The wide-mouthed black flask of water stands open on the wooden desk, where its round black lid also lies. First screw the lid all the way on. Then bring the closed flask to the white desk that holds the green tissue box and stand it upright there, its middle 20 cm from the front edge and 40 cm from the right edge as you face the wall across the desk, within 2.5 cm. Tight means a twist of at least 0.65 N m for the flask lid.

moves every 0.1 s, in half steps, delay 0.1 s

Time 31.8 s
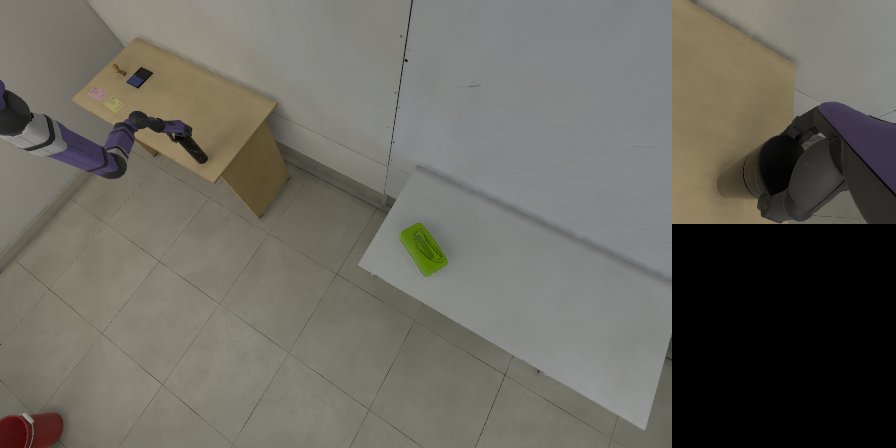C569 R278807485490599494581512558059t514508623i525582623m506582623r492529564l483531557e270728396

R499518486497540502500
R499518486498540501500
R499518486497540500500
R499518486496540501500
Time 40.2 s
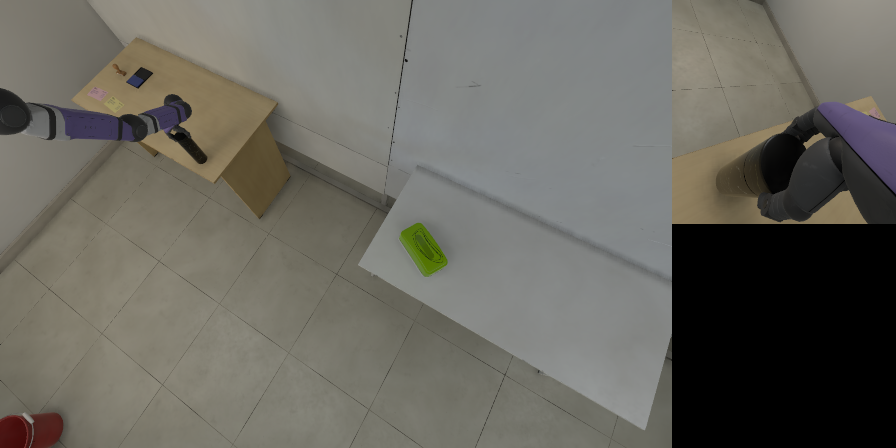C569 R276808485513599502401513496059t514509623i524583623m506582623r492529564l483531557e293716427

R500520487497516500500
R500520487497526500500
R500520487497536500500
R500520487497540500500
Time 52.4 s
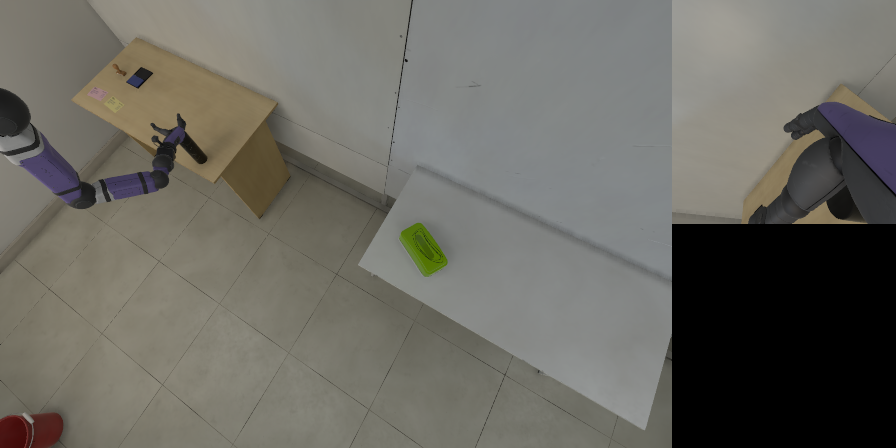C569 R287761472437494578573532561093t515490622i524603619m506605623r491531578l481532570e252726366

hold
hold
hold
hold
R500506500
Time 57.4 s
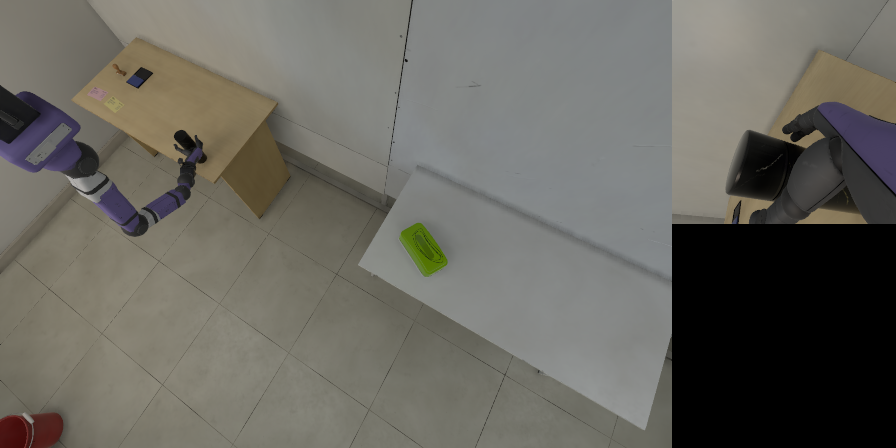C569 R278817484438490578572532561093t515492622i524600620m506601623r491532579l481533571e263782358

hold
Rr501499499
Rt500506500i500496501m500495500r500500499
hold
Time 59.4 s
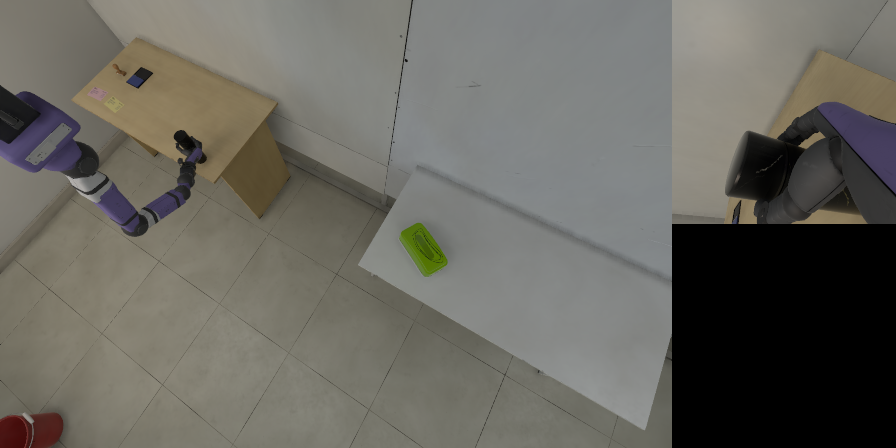C569 R277817484438490578572532561066t515502622i524580623m506587623r491532578l482533570e263782358

Rt503541492i498480497m499480496r500499496
Rm499480496r500499496l502500496
Rt503542490i498477496m499477495r500499496l502499496
R500502500500500500500r500499496l501499496
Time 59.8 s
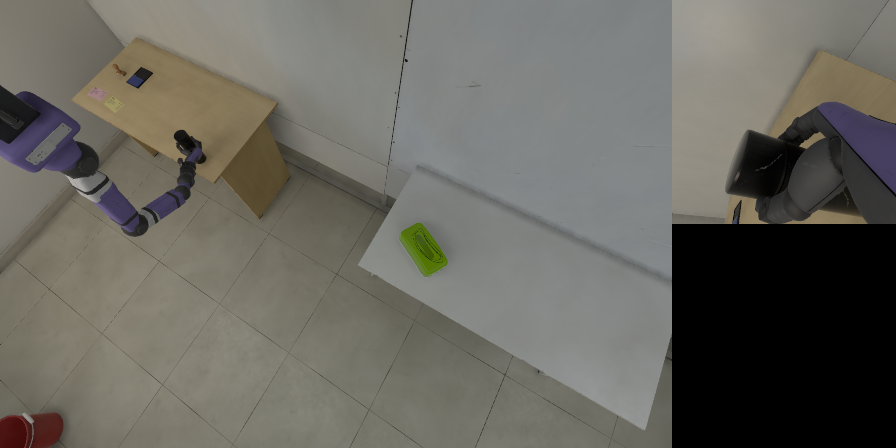C569 R277817484438490578572531562062t515505623i524580623m506585623r491530574l483531565e263782358

Rr500499496l501499496
Rr500499496l501500496
Rr500499496
Rr500499496l500500498
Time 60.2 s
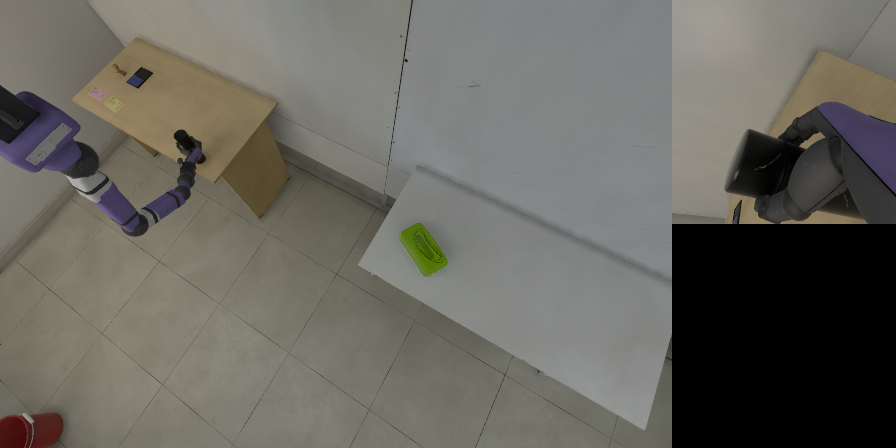C569 R277817484438490578572531562062t516506623i524580623m506585623r492529570l484530560e263782358

hold
R500498500t501541489r500500496l500500498
R501488502500498500500
R496478508500494500500
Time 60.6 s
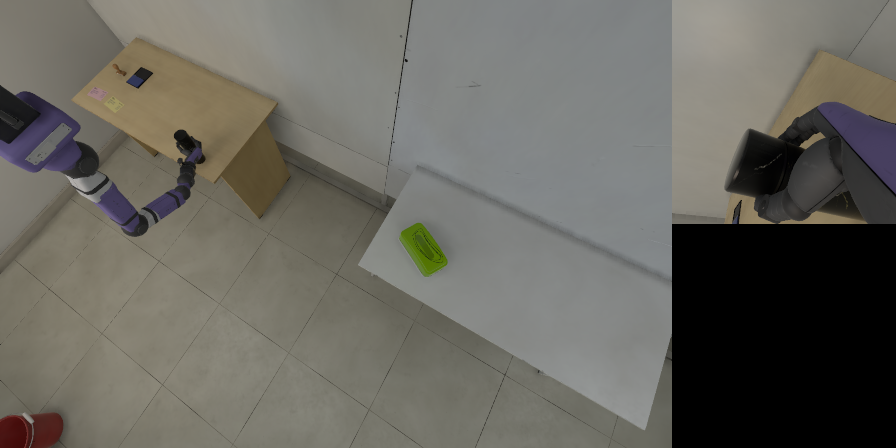C569 R277816484438490578572532562061t516506623i524580623m506585623r492529566l483530557e263782358

R485472527500482500500r500500497
R473472547502472499500
R466480560502466499500
R461488561501464502500
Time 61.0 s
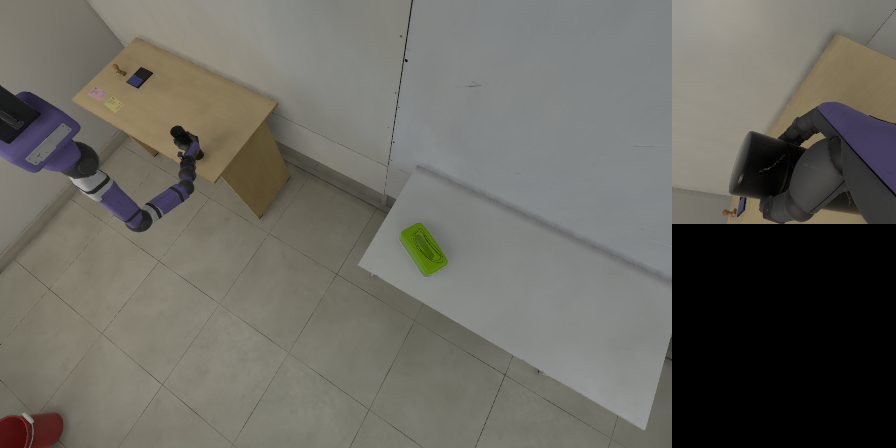C569 R273812490427491568563531571061t511507623i523580623m506586623r492528564l483531556e265784364

R465494556501466502500t508539490i498476496m500476494
R472494545500472500500
R481496530499482498500
R488498517500490500500
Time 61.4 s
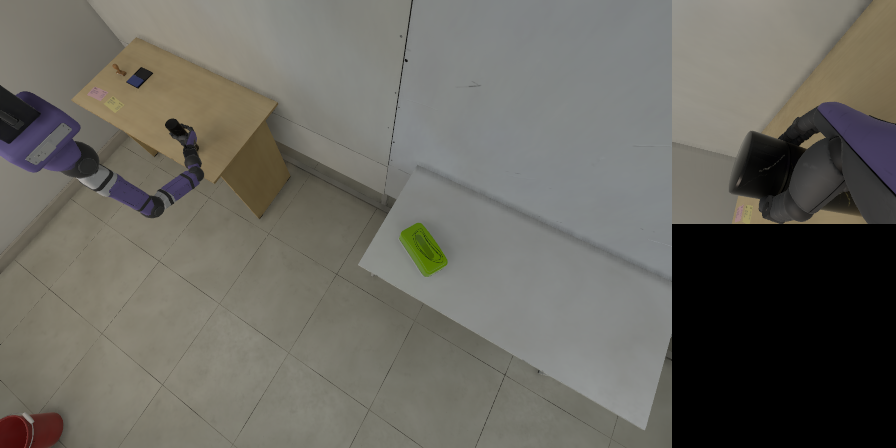C569 R266811500414490550545531584061t512507623i523580623m506586623r492528564l483531556e274786380

hold
R500496503500498500500t508540489
hold
hold
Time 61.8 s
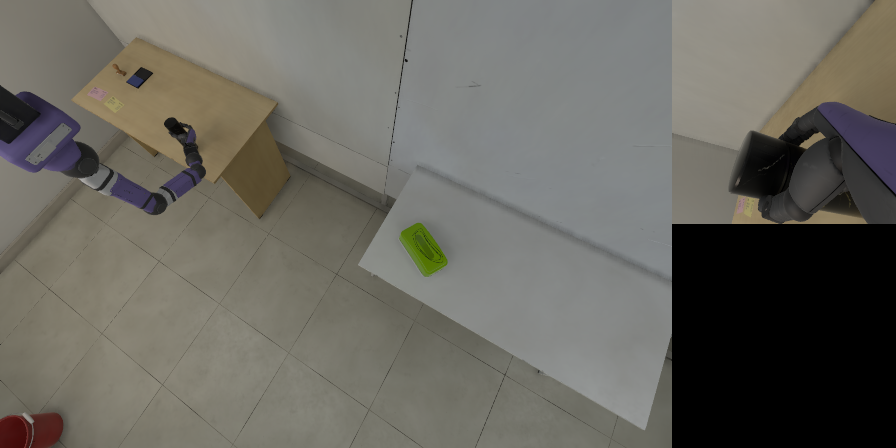C569 R265811501412490547542531585061t513507623i523580623m506585623r492528564l483531556e277786384

hold
B498500500
B490500500
B479500500
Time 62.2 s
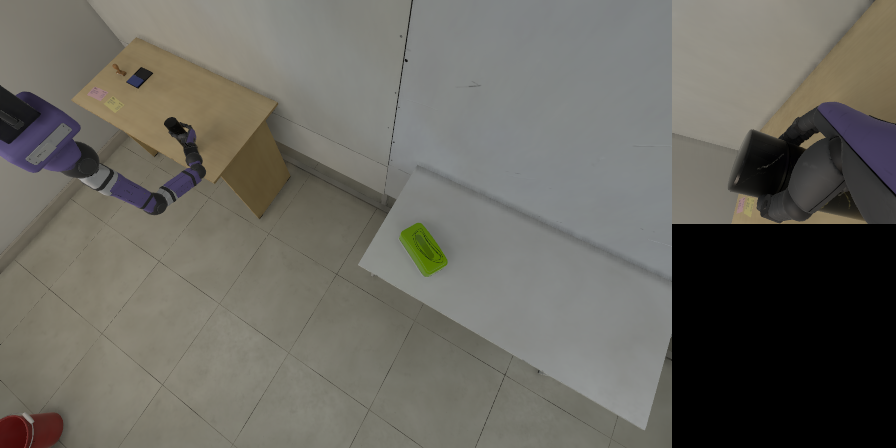C569 R265811501412490547542531585061t514507623i523580623m506585623r492528564l483531556e277786383

B467500500
B456500500
B447500500
B440500500
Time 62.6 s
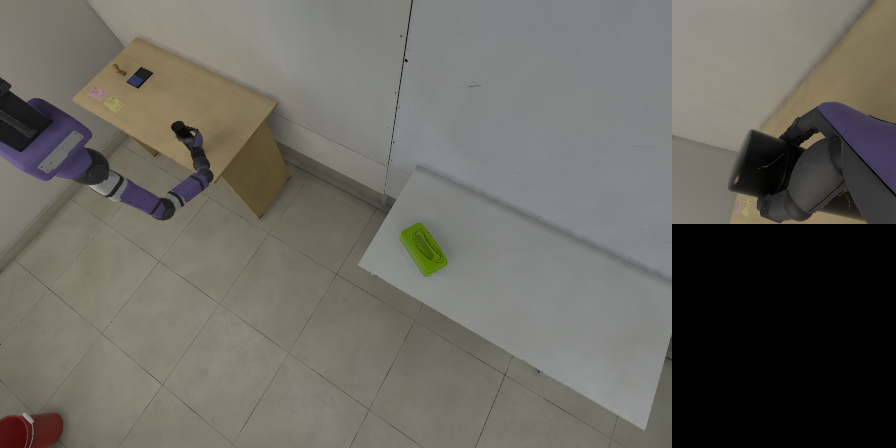C569 R278811493412490547542531585061t514507623i523581623m506585623r492528564l483531556e287786377

B436500500
B433500500
B433500500
B435500500
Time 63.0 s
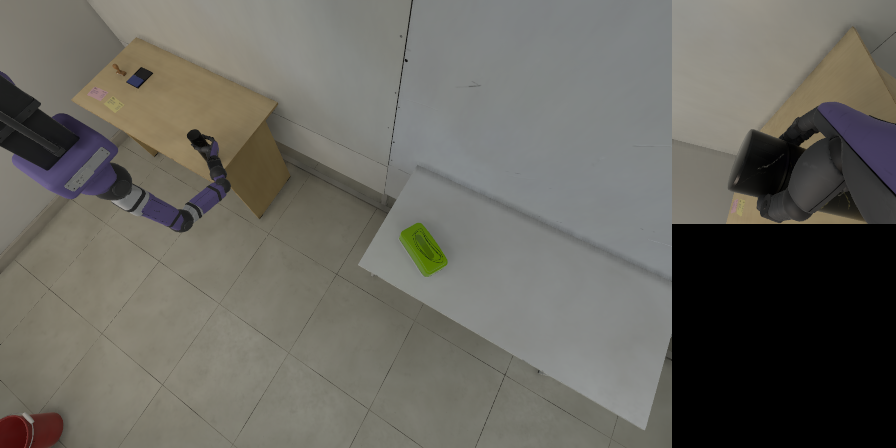C569 R302811479412490547542531585061t514507623i523581623m506585623r492528564l483531556e310786363

B440500499
B446500499
B455500500
B465500500
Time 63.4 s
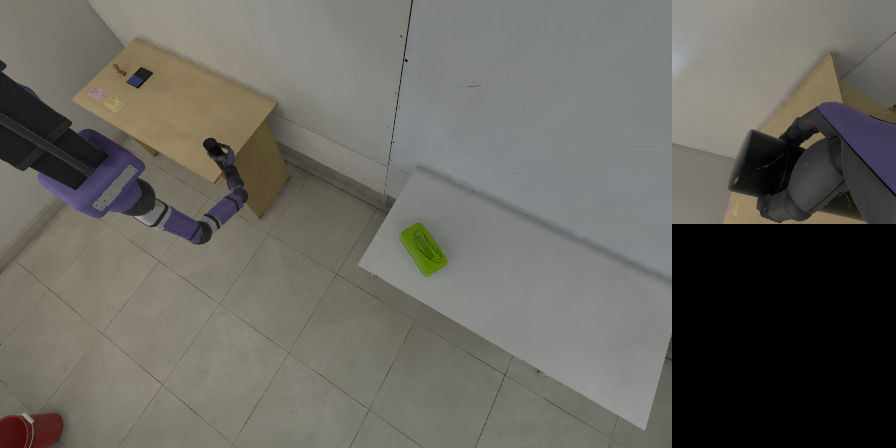C569 R323811465413490547543531585061t514507623i523581623m506585623r492528564l483531556e333786349

B476500500
B487500500
hold
hold
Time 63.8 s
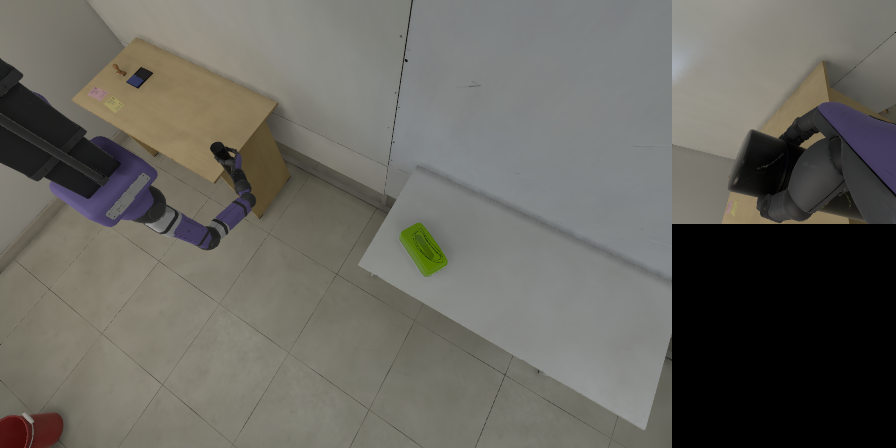C569 R331811461412491547543531585061t514507623i523581623m506585623r492528564l483531556e342786343

hold
hold
hold
hold
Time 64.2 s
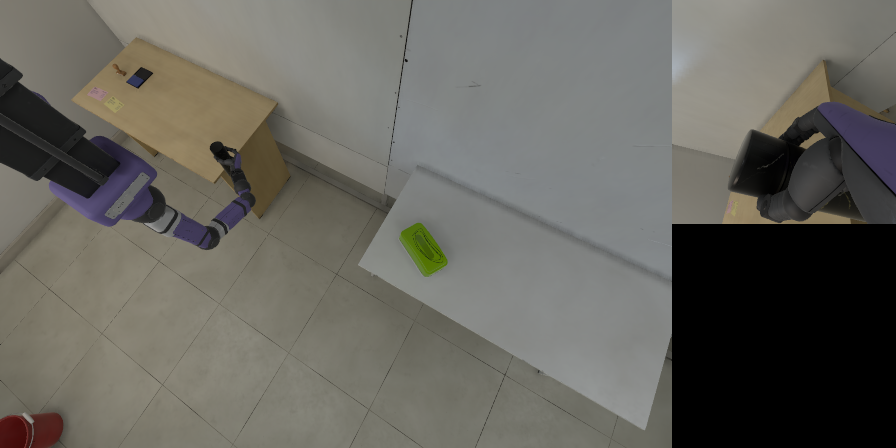C569 R330811461412490547543531585061t514507623i523581623m506585623r492528564l483531556e342786343

hold
hold
R498502501
R498510501e500512500
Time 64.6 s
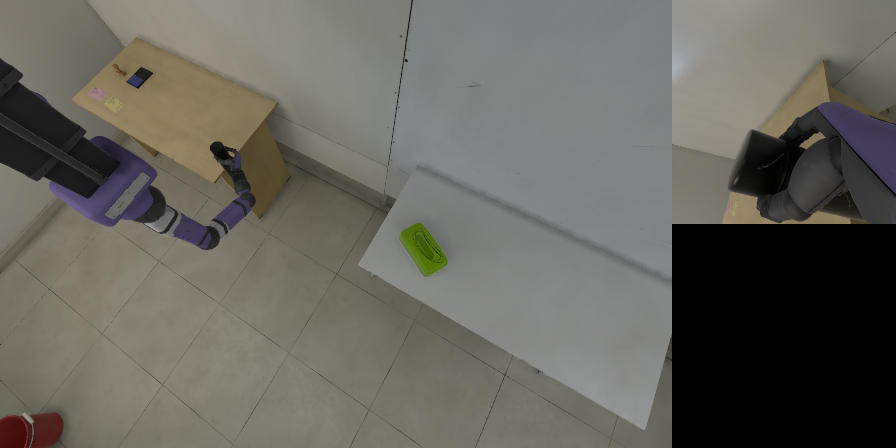C569 R331811461413490547543531585061t514507623i523581623m506585623r492528564l483531556e342786343

R500522500e499526498
R501534502e499538498
R501542502e500542500
R500550503e502544503
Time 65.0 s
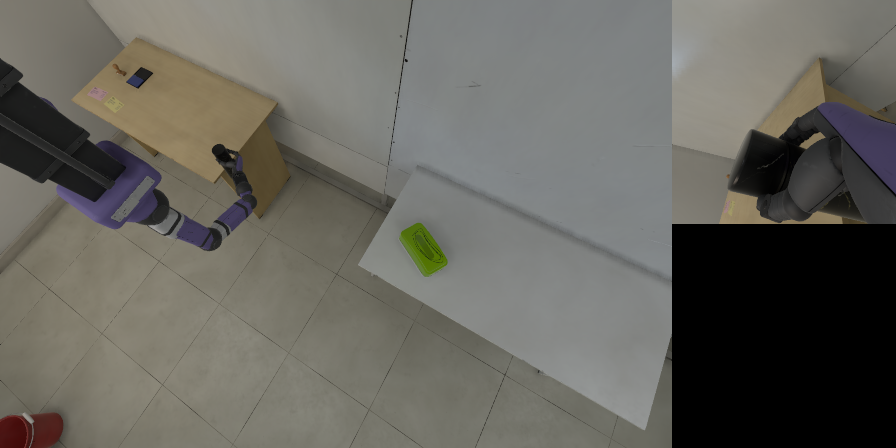C569 R331818461413490547543531585061t514507623i523581623m506585623r492528564l483531556e342790343

R498550501e501544502
R500544500e500544500
R500538500e499542498
R501538502e500542500
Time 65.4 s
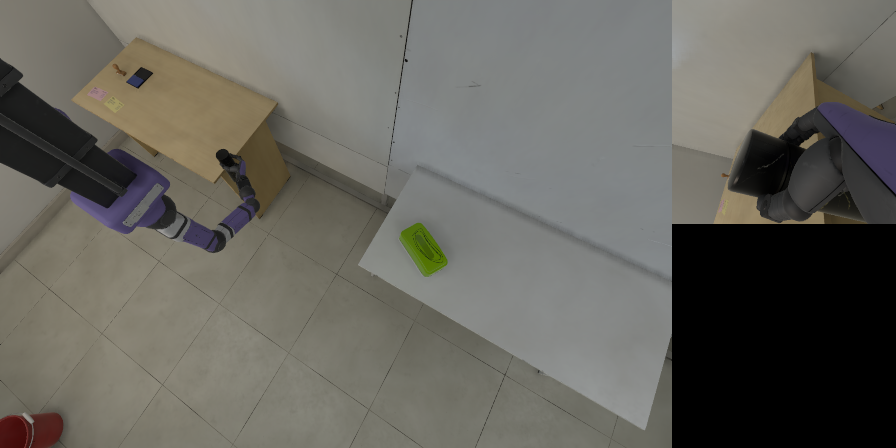C569 R331828461412490547543531585061t514507623i523581623m506585623r492528564l483531556e343800344

R500538503e499542498
R500538503e499542498
R498540501e499542498
R500540500e500542500
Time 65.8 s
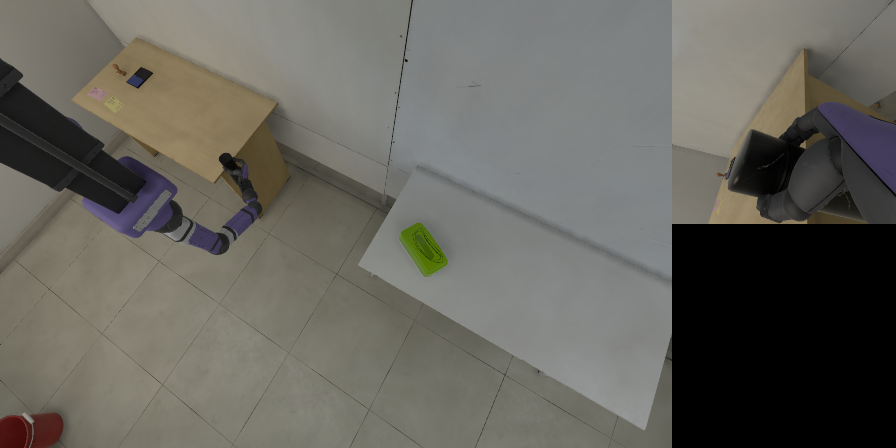C569 R330837461413490547543531585061t514507623i523581623m506585623r492528564l483531556e343809344

R500540500e500542500
R501538502t506539489i499475496m499477495e500542500
R500536503e499542498
R498538501e499542498
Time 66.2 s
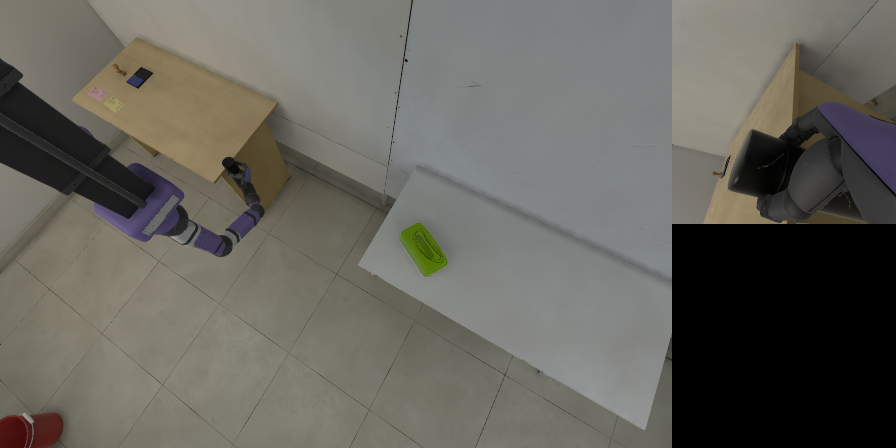C569 R331846461412490547543531585061t514507623i523580623m506585623r492528564l483531556e343817344

R498538501e499542498
R500540500e500542500
R501536502e499542498
R501528502e496542495
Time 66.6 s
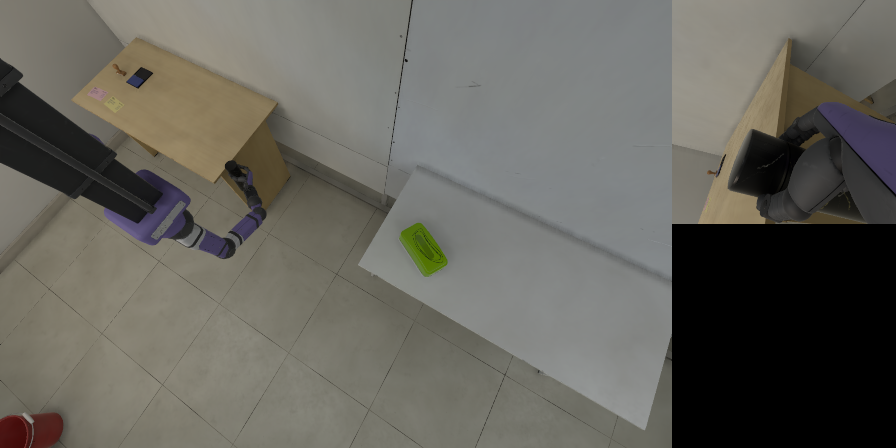C569 R330855461412490547543531585061t515507623i523580623m505585623r492528564l483531556e343826344

R498516501e498530497
R498504501
hold
hold
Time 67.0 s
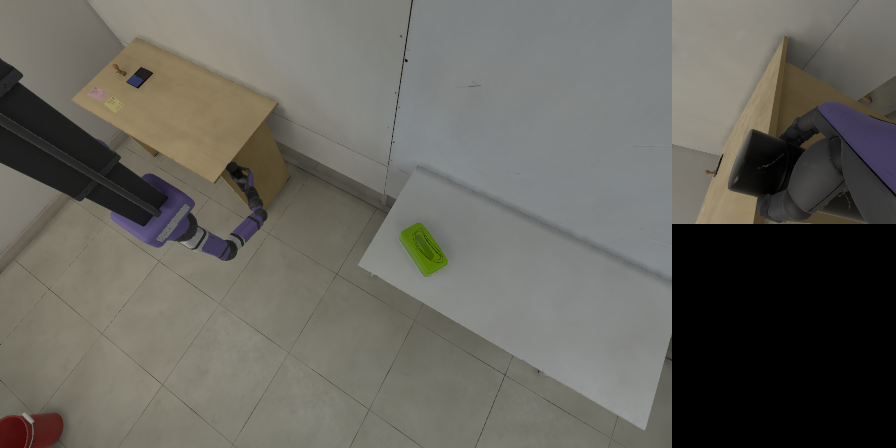C569 R330858461412490547543531585061t515507623i523580623m505585623r492528564l483531556e342833343

hold
hold
R497498502
R492498506
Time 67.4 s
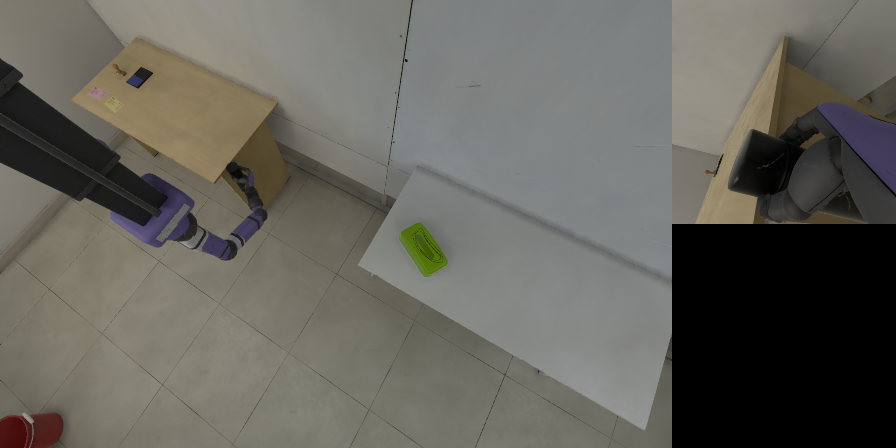C569 R330858461413490547543531585061t515507623i523580623m505585623r492528564l483531556e342832343

R485498510
R480498513
R475498517
R474498518
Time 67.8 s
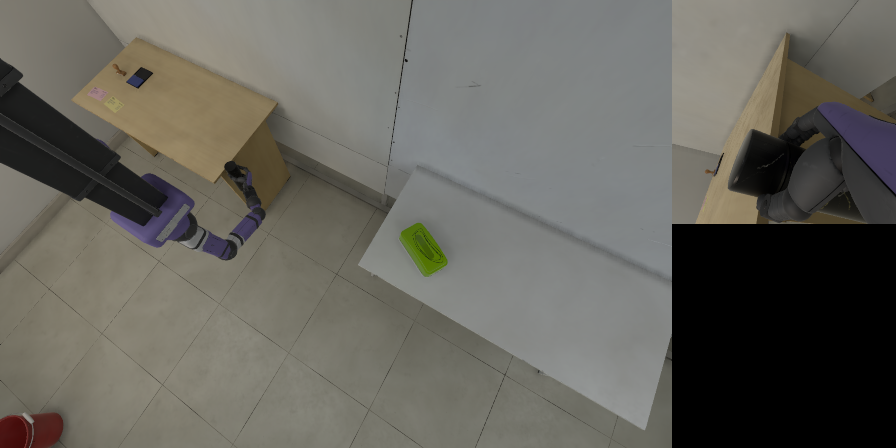C569 R327858463412490547543531585061t515507623i523580623m505585623r492528564l483531556e342832344

R475498520
R478496520
R483494521
R482494522
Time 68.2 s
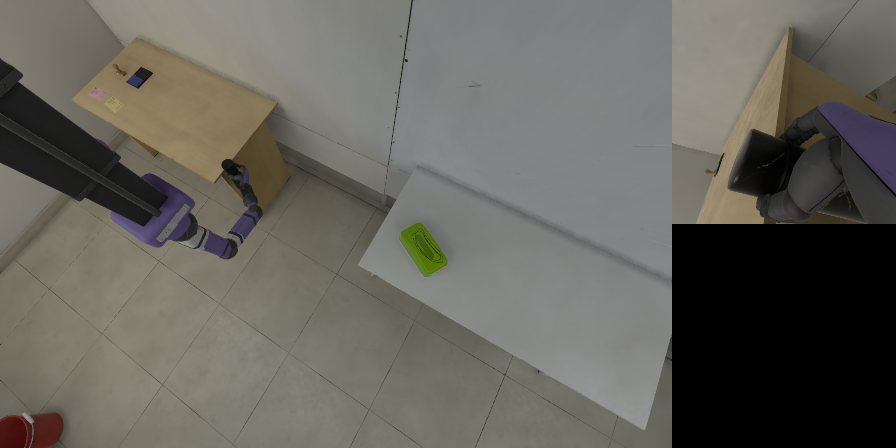C569 R323858466413490547543531585061t515507623i523580623m505585623r492528564l483531556e342832345

R480492523t504539489
R479492522501500502500t503541489i499477497
R478492520
hold
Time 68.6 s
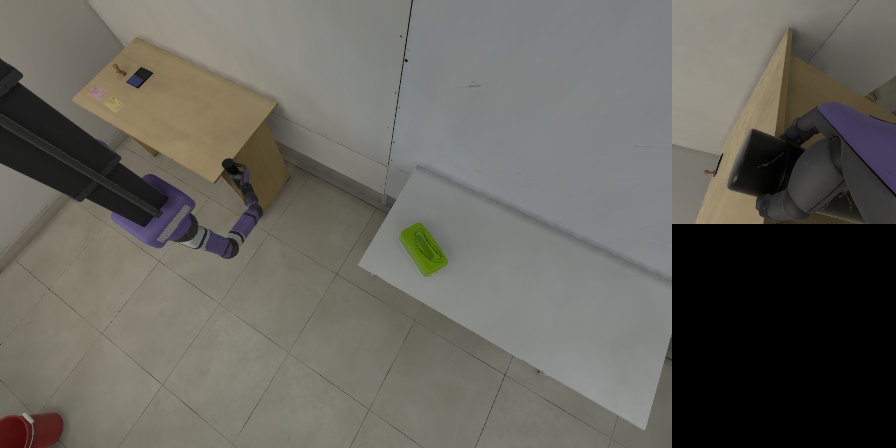C569 R324858467413491548543532585061t515507623i523580623m505585623r492528564l483530556e343832346

hold
R474490525
R473490531
R472488535
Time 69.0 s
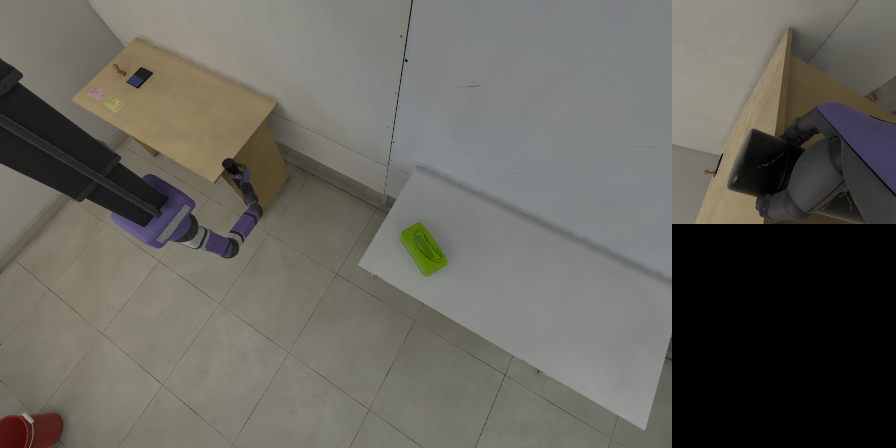C569 R324858468412491547543532585060t515507623i523580623m505585623r492528564l483530556e343832347

R467486536
R464486538
R462484542
R460482544
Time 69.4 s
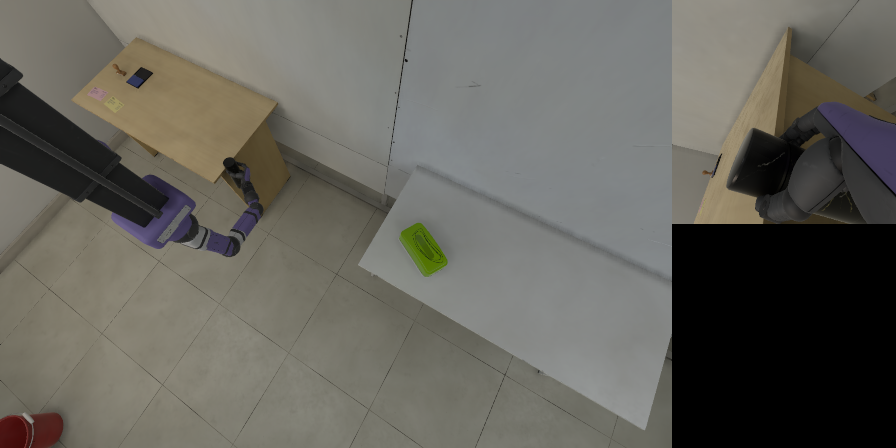C569 R324859470412491547543532585060t515506623i523579623m505583623r492528564l483531556e344832349

R459482545
R460482546502498503500
R461484548502496503500
R463484550505496503500
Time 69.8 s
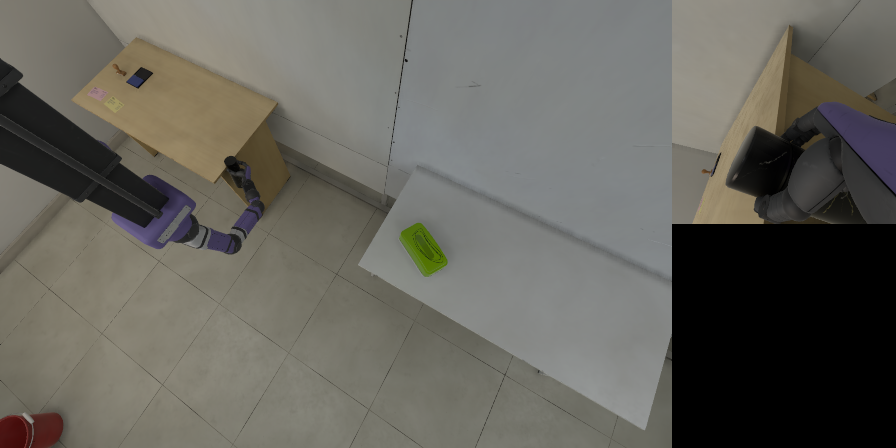C569 R325859472411492546541533585060t516505623i523578623m505582623r492528564l483531556e345832352

R463486550505496503500
R463486550502494503500
R463486550502494503500
R461488548502494503500
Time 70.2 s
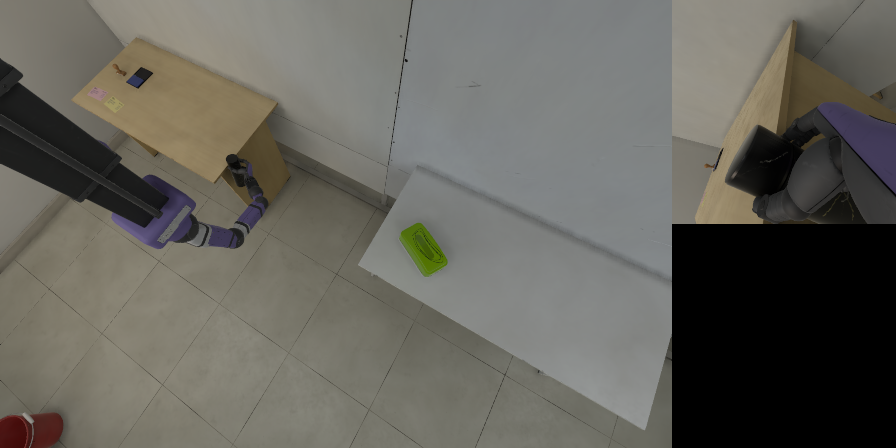C569 R327859475409492541537532587060t517504624i523578623m505580623r493528563l483530556e348830359

R460488546502494503500
R460488549504494505500
R459488548504494505500
hold
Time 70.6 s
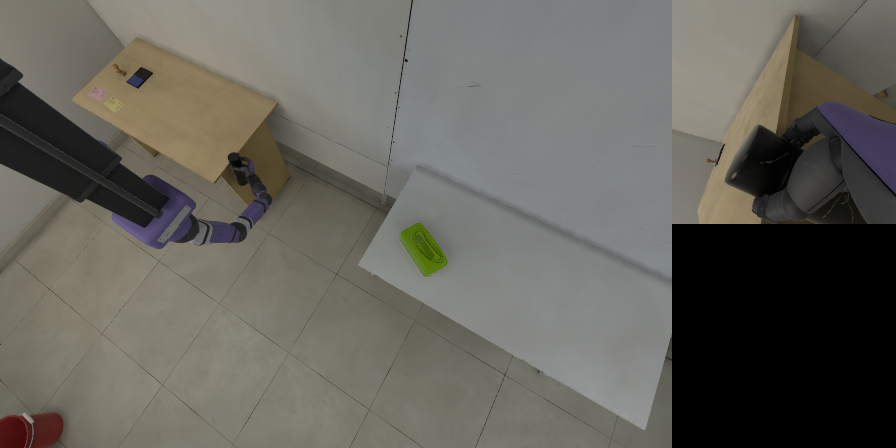C569 R328859478408491537533532589060t517504624i523577623m505579622r493528562l483530556e351828365

R452486535
hold
R452488530502498503500
hold
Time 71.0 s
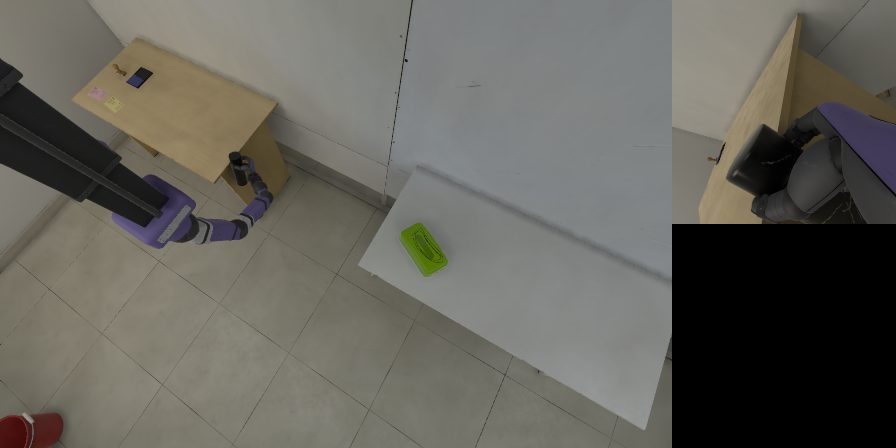C569 R328859480407492536532532589059t518503624i523577623m505578622r492528562l483530556e352827368

hold
R463488521
R479486512
R505482496
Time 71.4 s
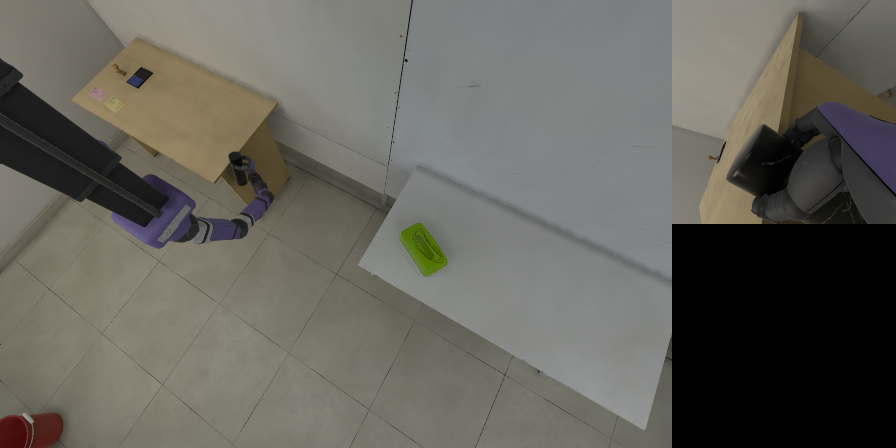C569 R328859480407491535531532590059t517504624i523577623m505578622r492529562l483531556e353827369

R532474480502502503500
R544448468504504499500
R540420464506506495500t507540489i498477496m501479494
R516398475508506491500
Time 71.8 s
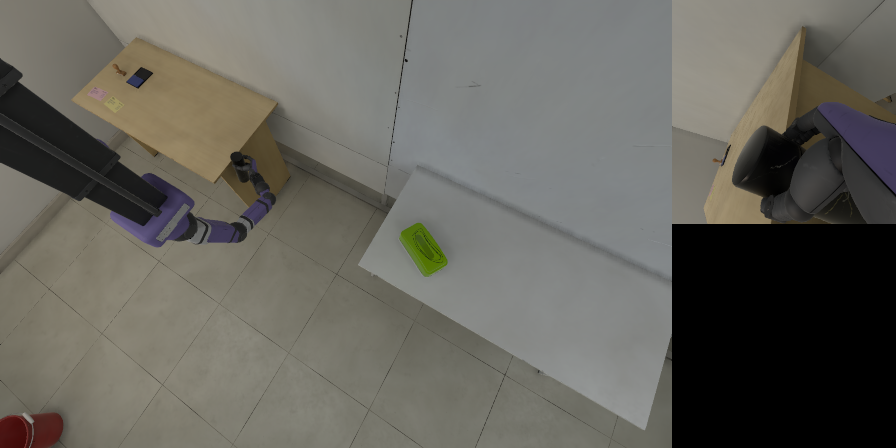C569 R335851475407491537533529590059t510507623i523580623m505583623r492529564l483530556e353829363

R497390487511506491500t511539490i498476496m500477494
R495388491511508491500
R496388488511508491500
R491388489509506493500
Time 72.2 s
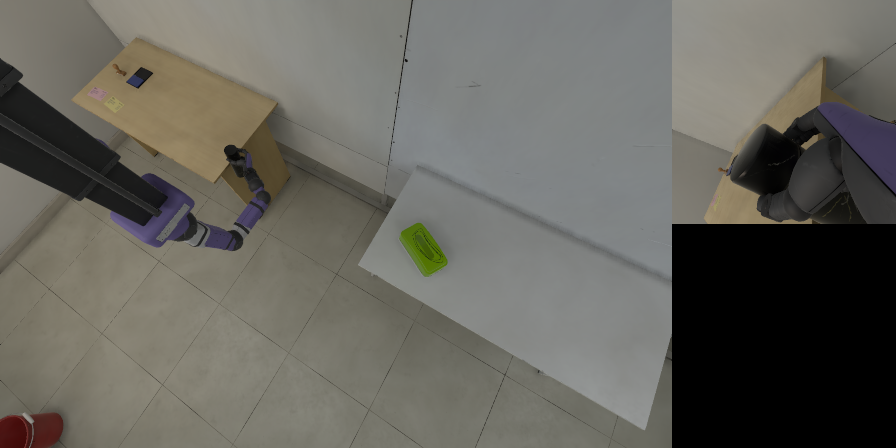C569 R335829472409496541540520590059t514507623i523580623m505582623r492529563l483530556e349831354

R483394495509506493500
R457422513511506491500
R428454531511506491500
R408484544508506494500
